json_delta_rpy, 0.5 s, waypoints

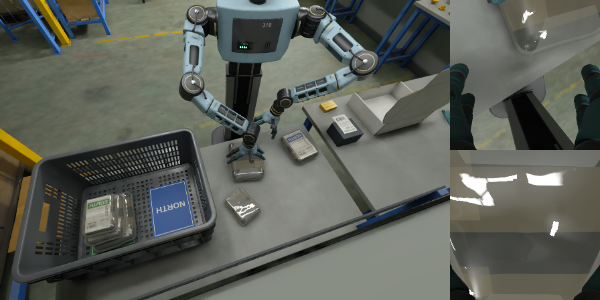R 438 -24 32, 0 0 -100, 10 -100 0, 112, tips 19 -88 117, 19 92 115, -19 91 116, -19 -90 117. L 312 63 96, 8 -32 -94, -20 -93 30, 112, tips 18 66 131, 19 -66 131, -19 -67 131, -19 66 131. Base. Camera 975 -168 966, -53 4 -84, 4 100 2

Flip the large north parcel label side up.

{"right": {"position": {"x": -0.8, "y": 3.3, "z": 20.1}, "rotation": {"roll": 0.1, "pitch": 0.1, "yaw": 0.0}, "thumb": {"thumb_x": 0.0, "thumb_y": -6.3, "thumb_z": -4.6}, "index": {"index_x": 0.0, "index_y": 0.8, "index_z": -0.5}, "middle": {"middle_x": 0.0, "middle_y": 3.0, "middle_z": -3.0}, "ring": {"ring_x": 0.0, "ring_y": -0.4, "ring_z": 0.0}}, "left": {"position": {"x": 0.2, "y": 0.0, "z": 0.0}, "thumb": {"thumb_x": 0.0, "thumb_y": -0.6, "thumb_z": -0.5}, "index": {"index_x": 0.0, "index_y": -0.4, "index_z": -0.1}, "middle": {"middle_x": 0.0, "middle_y": 0.4, "middle_z": 0.6}, "ring": {"ring_x": 0.0, "ring_y": 0.4, "ring_z": -0.1}}}
